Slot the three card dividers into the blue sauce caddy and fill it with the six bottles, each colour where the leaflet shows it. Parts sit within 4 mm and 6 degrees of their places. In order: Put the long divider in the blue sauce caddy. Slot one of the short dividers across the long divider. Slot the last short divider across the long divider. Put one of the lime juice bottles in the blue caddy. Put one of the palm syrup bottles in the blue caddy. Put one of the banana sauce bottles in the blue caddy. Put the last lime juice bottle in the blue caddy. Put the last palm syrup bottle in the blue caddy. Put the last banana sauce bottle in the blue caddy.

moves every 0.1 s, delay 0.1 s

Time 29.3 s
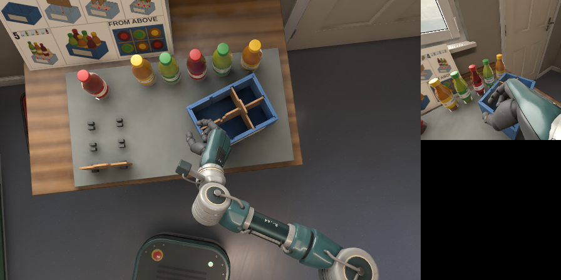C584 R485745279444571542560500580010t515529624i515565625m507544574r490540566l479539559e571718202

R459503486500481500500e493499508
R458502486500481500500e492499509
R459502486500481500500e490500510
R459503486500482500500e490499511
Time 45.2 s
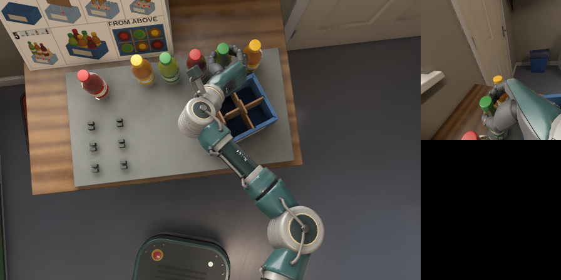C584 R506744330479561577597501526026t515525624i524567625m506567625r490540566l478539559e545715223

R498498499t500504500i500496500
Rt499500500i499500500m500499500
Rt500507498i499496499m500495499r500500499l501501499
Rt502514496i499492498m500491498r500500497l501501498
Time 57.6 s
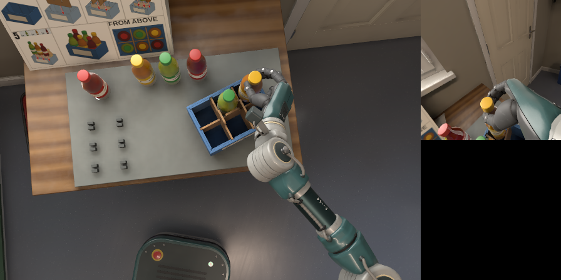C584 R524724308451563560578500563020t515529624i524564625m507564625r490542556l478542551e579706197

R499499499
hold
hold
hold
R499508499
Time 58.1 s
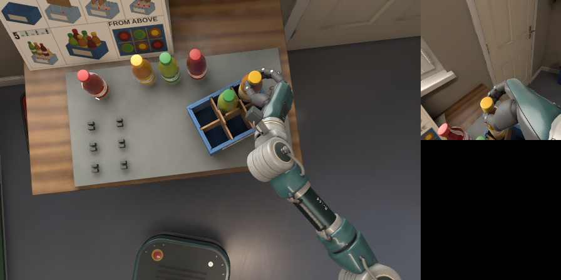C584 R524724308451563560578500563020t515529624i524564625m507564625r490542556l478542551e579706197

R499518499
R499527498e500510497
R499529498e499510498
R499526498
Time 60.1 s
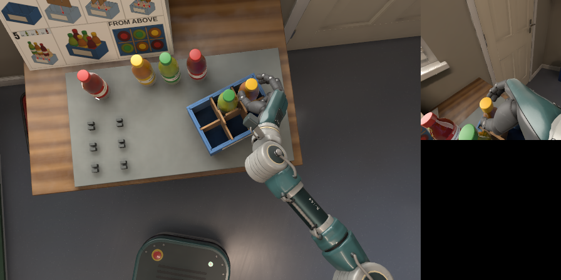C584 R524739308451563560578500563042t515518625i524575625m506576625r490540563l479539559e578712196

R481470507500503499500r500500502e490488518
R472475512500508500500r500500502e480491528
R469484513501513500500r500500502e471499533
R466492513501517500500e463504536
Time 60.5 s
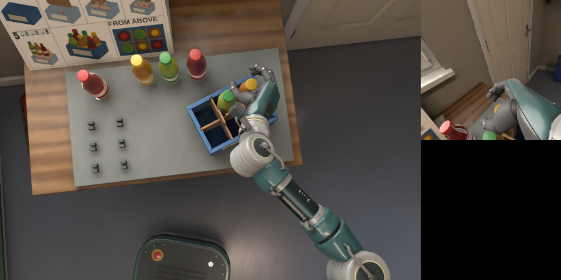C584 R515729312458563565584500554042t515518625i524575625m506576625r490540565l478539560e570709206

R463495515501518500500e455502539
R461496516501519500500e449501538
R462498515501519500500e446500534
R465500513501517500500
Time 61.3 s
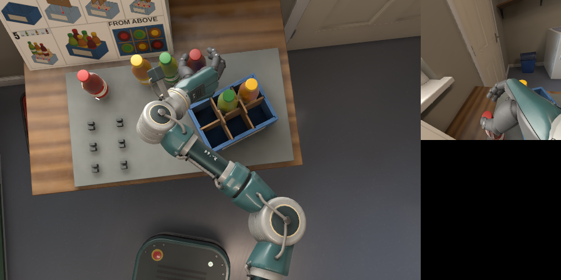C584 R490731324489561578599501513042t515518625i524575625m506576625r490540566l479539560e532711229

R495505501
hold
hold
hold
R499499499
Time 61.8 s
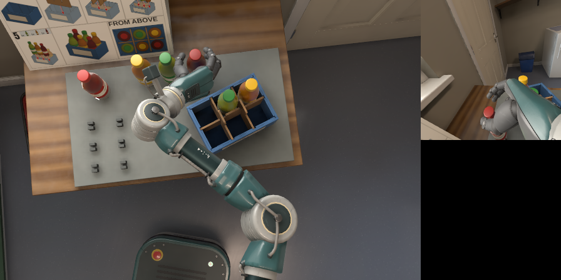C584 R489732324490561579599501513042t515518625i524575625m506576625r490540566l479539560e530711229

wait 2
R499507502
R499515504
R498521504e494506500
R498521502t500503500i500498500m500497500
R499519500t500505500i500496500m500495500
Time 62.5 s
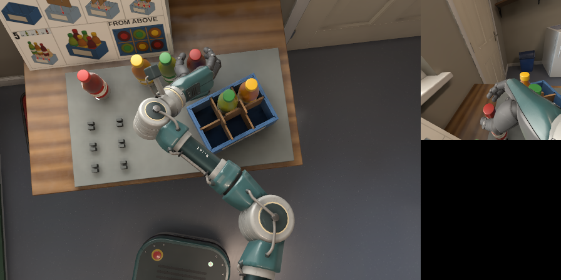C584 R489739326490561579599501513042t515518625i524575625m506576625r490540566l479539560e529714229

R499515499t500505500i500496500m500495500
R499508499t500505500i500496500m500495500
Rt500504500i500496500m500495500
Rt499504500i500496500m500495500
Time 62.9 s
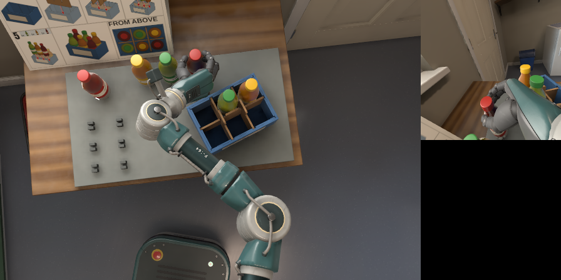C584 R488744326490561579599501513030t516524625i524570625m506569625r490540566l479539560e528716228

Rt499505500i500496500m500499500
Rt500505500i500496500
Rt500502500i500498500
Rt501506498i499497499m500494498r500500499l500500499
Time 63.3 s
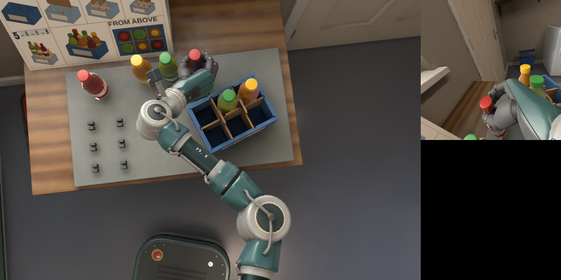C584 R489744326490561579599501513023t515528625i524567625m506567625r490540566l479539560e528716228

Rt501514496i499493498m500491497r500500497l501500497
Rt502520493i498490497m500490496
R499498499t502519494r500500497l501500497
R499489498t502519494i499490497m500490497r500500497
R499478497l500500498
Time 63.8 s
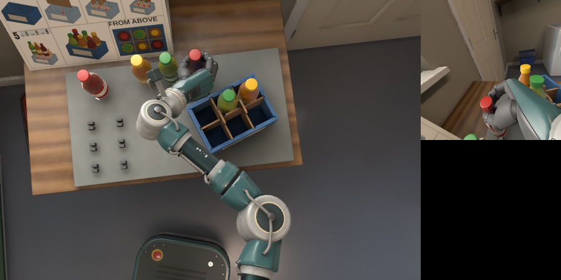C584 R489743326489561578599501513021t514530624i523566625m506566625r491540562l479539556e528716228

R501466494500500501500r500500497l500500498
R502459487500499501500e513483501
R503455478499497500500m499490496r500501497l500501498e521479499
R505455470499496500500e526481496
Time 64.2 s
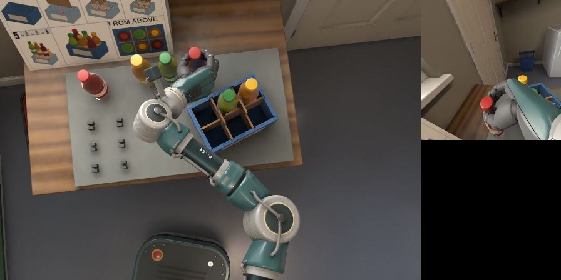C584 R490728321487562578599502515021t514530624i524565625m507566626r491540559l479540554e534709228

R507459463499496500500e530486492
R507463459499496500500t503519494r499501499l500501498e528489491
R507470457498495500500e526492490
R506476459498495500500e525493489
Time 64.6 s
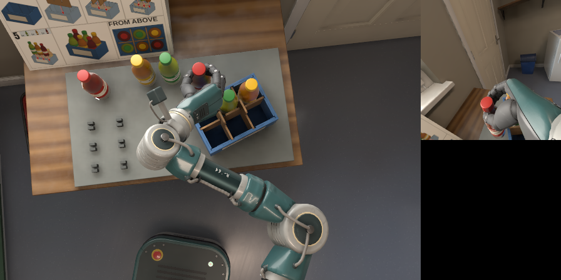C584 R493713305482563576598502521020t514530624i524565625m506565625r490541557l478541551e546704225

R505489466499496499500r500501499l500501499e520498490
R504501474499497499500e516502491
R501510484499498500500
R500510493
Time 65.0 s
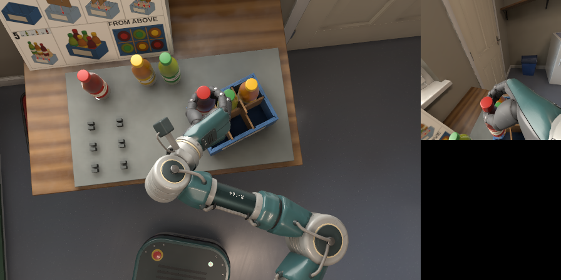C584 R496712294479564574597502526021t514530624i524565625m506565625r490542556l478542551e553705221

R499506498
hold
hold
hold
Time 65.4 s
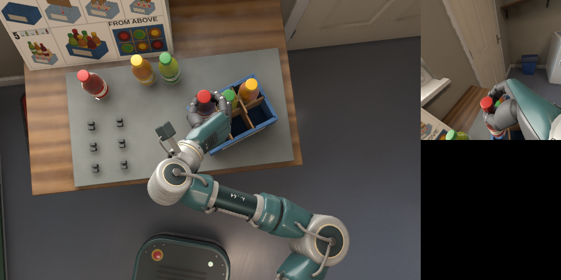C584 R496713293479564574597502526021t514530624i524565625m506565625r490542556l478542551e554706220

hold
Rt504519494r500501500
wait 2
R500505497
R501512497
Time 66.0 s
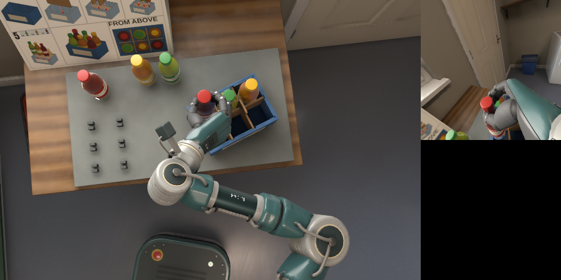C584 R496714293479564574597502526021t515530624i524565625m506565625r490543556l478542551e554706220

R501518497
R500518498
R499517499
R499513499e501505498
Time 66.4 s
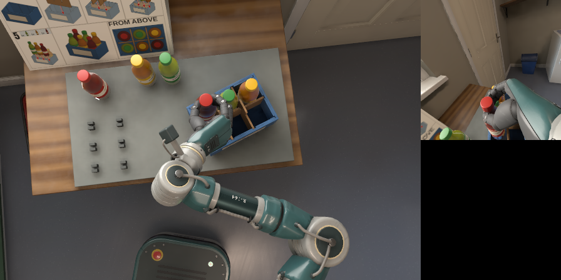C584 R496721293479564574597502526021t515529624i524565625m506565625r490543556l478542551e555711219

R498507498e501501499
R499501498
hold
R499499499
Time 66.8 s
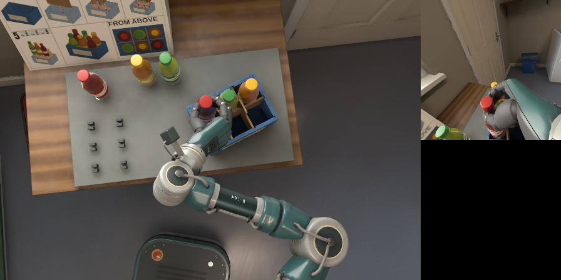C584 R496724293479564574597502526021t515529624i524565625m506565625r490543556l478542551e555711218

hold
hold
hold
R499508499
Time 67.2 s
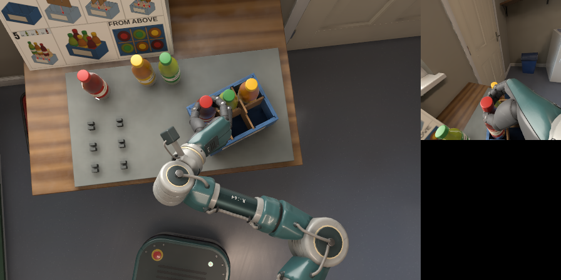C584 R496724293479564574597502526021t515529624i524565625m506565625r490543556l478542551e555711218

R500518499
R500527498
R500529498e502513494
R500526498e502510495
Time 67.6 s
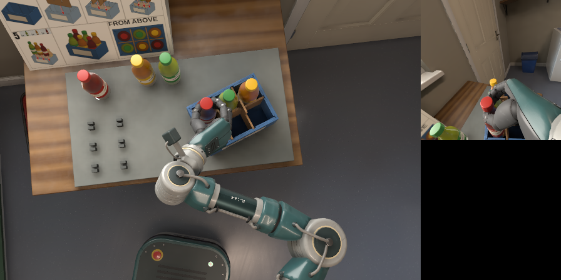C584 R496733293479564574597502526021t515529624i524565625m506565625r490543556l478542551e555717216

R500520498
R499514498
R499510499t502515496i499493498m499493497
Rt501505499i500498499m500498499
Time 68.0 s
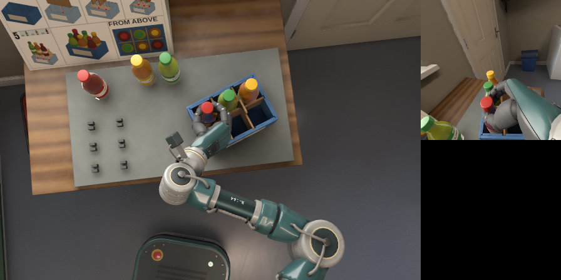C584 R497742293479564574597502526021t515529624i524565625m506565625r490543556l478542551e556720215

Rt500499500i500501500m500501500
Rt500499500i500501500
Rt500499500i500502500m500502500
Rt500498500i500503500m500503500
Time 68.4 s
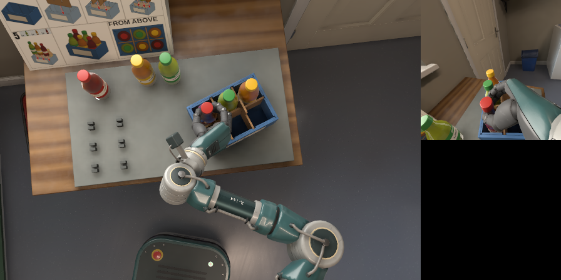C584 R497742293479564574597502526025t516527625i524567625m506567625r490543556l478542551e556720215

Rt500494500i500506500m500506500r500499501l500499501
Rt499490499i500508500m500508500r500499502l501497503
Rt499491499i500505500r500498506l500499504
Rt500496500r500499504l501498504
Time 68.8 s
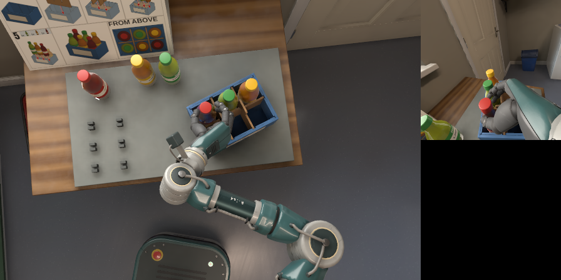C584 R497742293479564574597502526042t515518624i524575625m506575625r490541559l478540553e556720215

R499500499t500500501l500499505
Rr500500502
Rt500501500i499500500l500501503
Rr500500502l501500502
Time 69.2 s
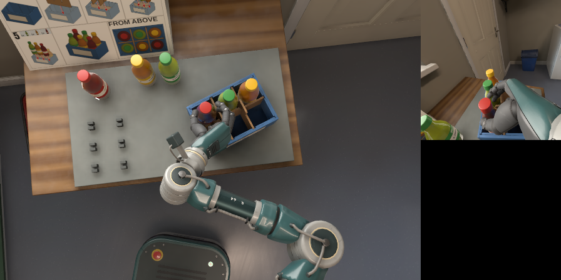C584 R497742293479564574597502526042t515518625i524575625m506576625r490541563l478539559e556720215

Rr500500502
R499494499r500500502
R498483499r500500502
R495473503e496486508
R489466510e490482513
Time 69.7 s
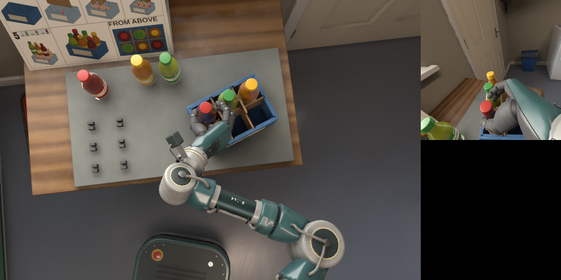C584 R496736293479564574597502526042t515518624i523575625m506576625r490541565l479539560e555717216

R481470520501500499500e480485517
R472483530502500499500e469490520
R467496535502500500500e463494520
R466503536502500500500e461498517
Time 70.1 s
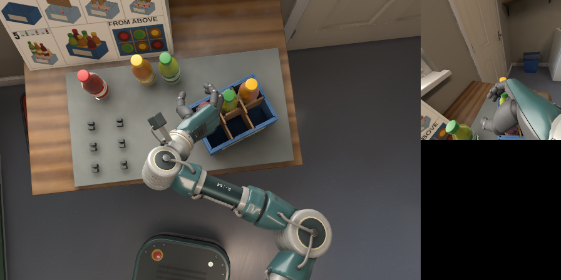C584 R486729305479563575597501526042t515518624i523575625m506576625r490541566l479539560e543712224

R468505535502500500500e461499514
R470507533502500500500e461499512
R475506528e466498509
R481504520
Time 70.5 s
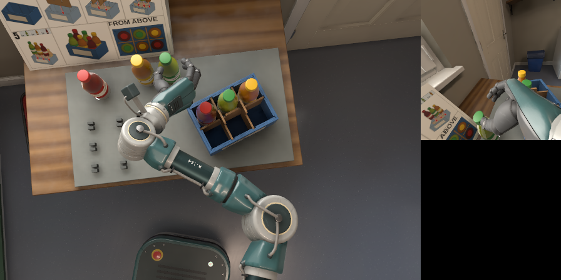C584 R474731319479562576597501526042t515518624i523575625m506576625r490541566l479539560e527711230

R488502511501499500500
hold
hold
hold
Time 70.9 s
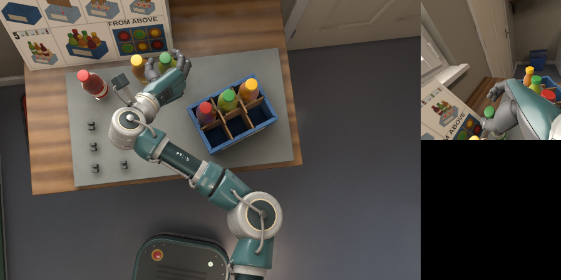C584 R471732322479561576596501526042t515518624i523575625m506576625r490541566l479539560e523711230

hold
hold
R499507502
R499515505
R498522505
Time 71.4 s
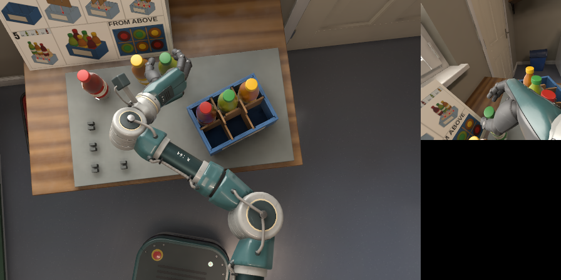C584 R471734323479561576596501526042t515518624i523575625m506576625r490541566l479539560e522713230

R499523502500501500500t500503500i500498500m500497500
R499520499t500505500i500496500m500495500
R499515499t500505500m500495500
R499508499t500505500i500496500m500495500e499501499
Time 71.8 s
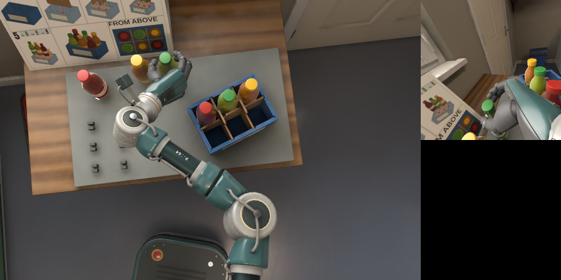C584 R471743324479561576597501526036t515521624i523572625m506572625r490541566l479539560e521717229

Rt500504500i500496500m500495500
Rt500504500i500496500m500495500
Rt500504500i500496500m500495500
Rt500505500i500496501m500500499
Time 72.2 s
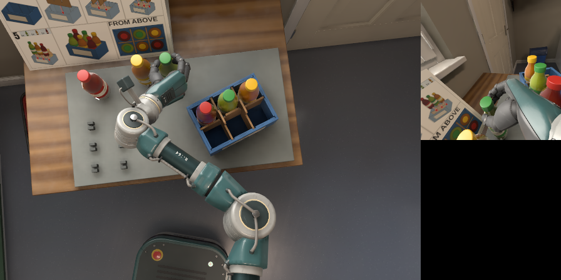C584 R471744324479561576597501526026t515526625i523568625m506567626r490541566l479539560e521717229

Rt500502500i500496501m500501500
Ri501500500m500498500
Rt500508498i500497498m500494499r500500499l500500499
Rt501516495i499493497m499491497r500500497l500500497
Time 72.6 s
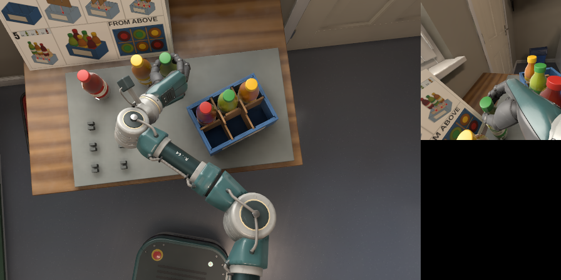C584 R471744324479561576597501526024t515527625i524566626m507566626r490541566l479539560e521717229

R499498499t502521493i498490497m499490496l501500497
R499489499m499490496r500500497
R499477499m500489496r500500497l501501497
R500463498t503519494
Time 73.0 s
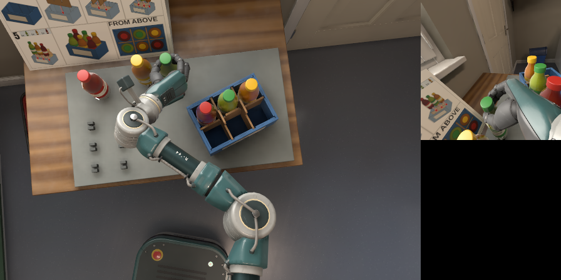C584 R470742324479561576597501526020t515530624i523565625m506566626r491541562l479539556e521715230

R501454496501499500500r499500497l500500498e507479504
R504447492500498500500l500500498e511475504
R508445488500498500500r500501497l500500498e516474502
R512446482499498500500e521477499
